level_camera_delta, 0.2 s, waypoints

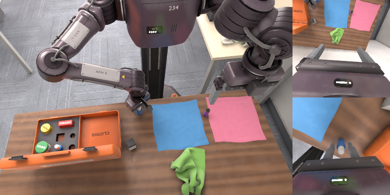R -51 897 455, 0 100 0, -75 0 -66, 45. L 223 447 262, 0 100 0, 99 0 12, 110. Base. Camera 939, -1 86 51, 100 2 0

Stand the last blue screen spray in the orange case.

R500500500500500500497 L500500500500500500500 B500500500
